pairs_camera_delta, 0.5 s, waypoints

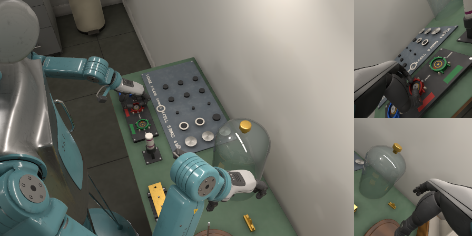R 132 187 792, 4 63 77, 94 -28 18, 96, tips 15 -12 123, 21 106 124, 4 106 125. L -149 -41 1255, 4 63 77, -97 21 -13, 10, tips 18 -29 106, 18 -65 108, 7 -43 73. Base. Camera 955, -4 -63 -77

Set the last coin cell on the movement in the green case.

R: position x=+0 y=+0 z=+0 | L: position x=+38 y=+16 z=-50 rotation rx=+0.4 ry=+6.7 rz=+8.1 grip=+1 thumb thumb_x=+0 thumb_y=-1 thumb_z=+0 index index_x=+0 index_y=+0 index_z=+0 middle middle_x=-1 middle_y=+0 middle_z=+1
